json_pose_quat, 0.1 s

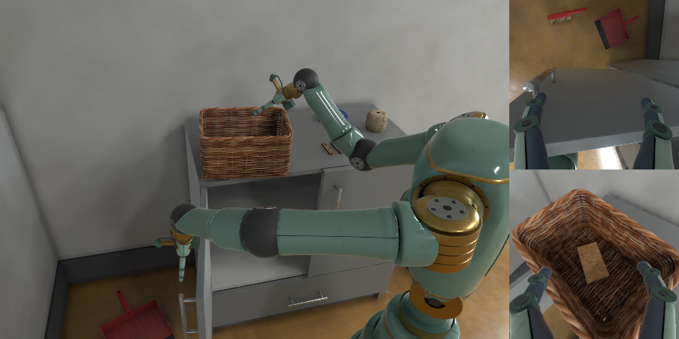R 583 -241 464, 73 -7 -68, -9 -100 0, 81, tips 0 -46 96, 0 46 97. L 549 206 248, 22 -9 -97, 56 -80 20, 83, tips 0 50 96, 0 -49 97. Camera 77 708 1000, 40 -71 -58, -86 -51 3
{"right": {"position": [0.583, -0.241, 0.464], "rotation": [0.020, 0.915, -0.041, 0.401], "gripper": 0.081, "thumb": [0.000, -0.046, 0.096], "index": [0.000, 0.046, 0.097]}, "left": {"position": [0.549, 0.206, 0.248], "rotation": [0.079, 0.945, 0.304, 0.091], "gripper": 0.083, "thumb": [0.000, 0.050, 0.096], "index": [0.000, -0.049, 0.097]}}

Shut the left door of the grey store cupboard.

{"left": {"position": [0.547, 0.206, 0.220], "rotation": [0.079, 0.944, 0.306, 0.092]}}
